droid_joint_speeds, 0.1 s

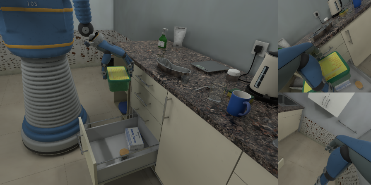R joints 133 34 49 115 77 54 -96, 679 -164 1131, 0 0 -100, 100 0 0, 154, tips 26 -17 196, 37 167 198, 7 168 200, -22 168 194. L joints 117 -9 -2 116 87 37 0, 539 422 814, 2 10 -99, -17 -98 -10, 128, tips 28 1 198, 37 -153 200, 7 -153 199, -22 -154 193. Torso joints 329. Camera 1527 112 1264, -79 37 -48, 39 92 7

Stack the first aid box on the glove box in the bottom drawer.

[0.00, 0.00, 0.00, 0.00, 0.00, 0.00, 0.00, 0.00, 0.000, 0.000, 0.000, 0.000, 0.000, 0.000, 0.000, 0.000, 0.000, 0.000, 0.000, 0.000, -0.53, 0.10, 0.04, -0.49, 0.18, 0.08, 0.03, 0.26, 0.000, 0.000, 0.000, 0.000, 0.000, 0.000, 0.000, 0.000, 0.000, 0.000, 0.000, 0.000, 0.000]
